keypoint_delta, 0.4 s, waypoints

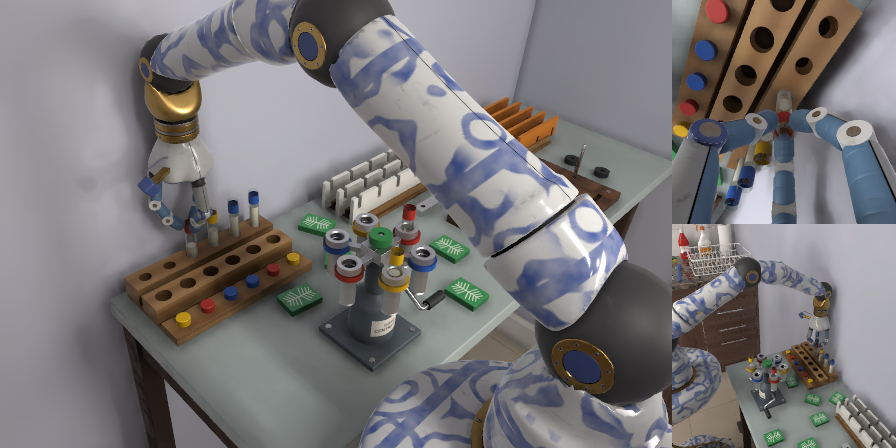R -200 547 756, 0 100 1, -70 0 71, 12, tips 0 -14 146, 12 7 146, -13 7 146. Base. Camera 653, 3 58 81, 100 -5 0

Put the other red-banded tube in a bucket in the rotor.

R501461500491501508508501491t500506497i492495496m506496497 B500500500
